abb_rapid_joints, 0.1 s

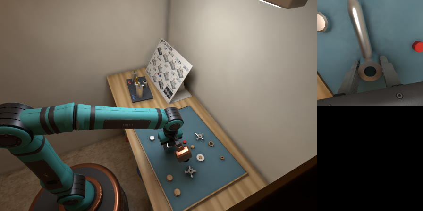R joints 28 -1 110 0 71 84, 561 -266 39, 0 0 -100, 93 -38 0, 38. Camera 214 -563 825, 46 51 -73, 74 -67 0
MoveAbsJ [27.8,-1.2,109.9,-0.2,71.4,84.3], vmax, fine, tool0;
g_MoveTo 37.8;

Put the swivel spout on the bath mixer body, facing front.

MoveAbsJ [27.5,-1.3,109.5,-0.2,71.9,83.6], vmax, fine, tool0;
g_MoveTo 26.3;
